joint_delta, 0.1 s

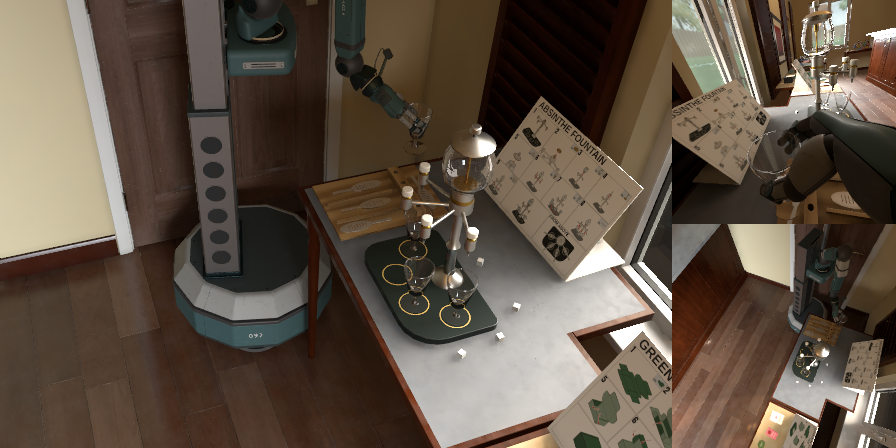R joints 38 37 141 -57 64, 462 -270 222, 76 9 -64, 11 -99 -1, 54, tips 15 10 124, 24 81 125, 6 78 125. Torso joints 706. Base. Camera 17 -1964 1415, 10 73 -67, 99 -11 4

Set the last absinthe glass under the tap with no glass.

R579508496495497485t501514499i499492500m501494499 B500500500
